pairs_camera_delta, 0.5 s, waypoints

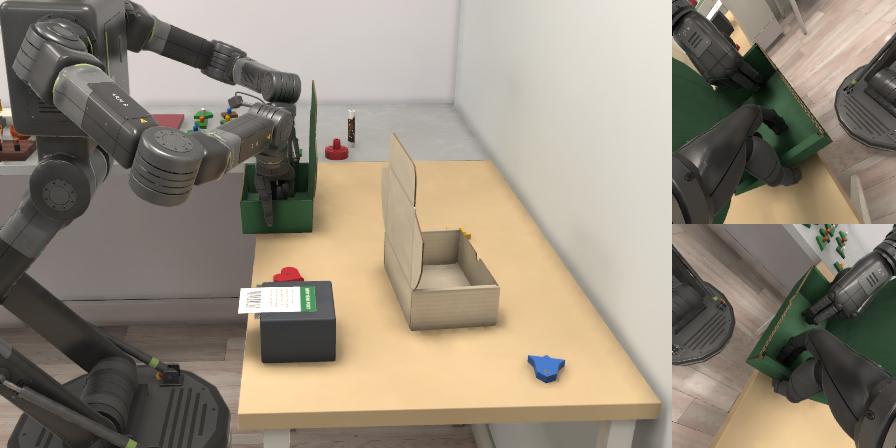R -135 -13 1583, 5 98 21, -6 -21 98, 24, tips 15 27 124, 24 66 125, 6 67 124, -10 41 61, -22 41 55. L -136 -82 1755, 0 83 56, -1 -56 83, 64, tips 15 -5 124, 23 -83 125, 7 -84 125, -10 -41 65, -21 -39 59. Base. Camera 1455, 1 -92 -40

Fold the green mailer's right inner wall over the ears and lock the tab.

R: position x=+0 y=+7 z=-5 rotation rx=-0.3 ry=-0.1 rz=+0.2 grip=-17 thumb thumb_x=+2 thumb_y=+19 thumb_z=-5 index index_x=-1 index_y=-10 index_z=-2 middle middle_x=+0 middle_y=-10 middle_z=-3 ring ring_x=+0 ring_y=+0 ring_z=-2 little little_x=+1 little_y=+0 little_z=-2 | L: position x=-3 y=+6 z=+5 rotation rx=+1.6 ry=+0.2 rz=+0.4 grip=-2 thumb thumb_x=+0 thumb_y=-2 thumb_z=+0 index index_x=+1 index_y=+0 index_z=+1 middle middle_x=+0 middle_y=+0 middle_z=+0 ring ring_x=+0 ring_y=+0 ring_z=+0 little little_x=+0 little_y=+0 little_z=-1 | base forward=+0 left=+0 turn_left=+0.0
